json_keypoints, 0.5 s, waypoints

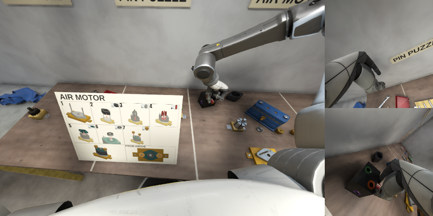R 478 -341 923, -16 -1 -99, 8 -100 0, 7, tips 16 35 134, 17 68 135, 7 48 68, -11 46 60. L 630 134 1423, 0 0 -100, -100 0 0, 13, tips 15 -30 134, 16 -71 135, 7 -47 80, -11 -44 71. Base. Head -9 52. Camera 130 -12 1365, 61 -9 -79, -15 -99 0
{"right": {"points": [497.3, -339.9, 1041.1, 477.3, -327.5, 922.6, 479.4, -354.7, 922.5], "thumb": [15.9, 34.5, 134.0], "index": [16.8, 67.8, 135.1], "middle": [7.2, 48.3, 68.0], "ring": [-10.7, 46.4, 60.0]}, "left": {"points": [630.0, 133.8, 1543.4, 613.3, 134.0, 1423.4, 646.2, 134.0, 1423.3], "thumb": [15.2, -30.0, 134.4], "index": [16.5, -71.0, 135.1], "middle": [6.8, -47.1, 80.3], "ring": [-10.8, -43.6, 71.0]}, "base": [0.0, 0.0, 0.000], "head": [-0.154, 0.907]}

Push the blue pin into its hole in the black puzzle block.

{"right": {"points": [496.4, -339.9, 1041.4, 476.4, -325.8, 922.8, 479.1, -356.8, 922.8], "thumb": [15.8, 31.0, 134.2], "index": [16.8, 69.1, 135.1], "middle": [7.2, 47.1, 75.9], "ring": [-10.7, 43.1, 67.3]}, "left": {"points": [629.1, 132.9, 1543.9, 612.4, 133.1, 1423.9, 645.4, 133.1, 1423.9], "thumb": [15.2, -30.7, 134.0], "index": [16.0, -71.2, 134.7], "middle": [6.6, -46.9, 80.1], "ring": [-11.3, -43.4, 71.0]}, "base": [0.2, 0.2, 0.000], "head": [-0.154, 0.904]}
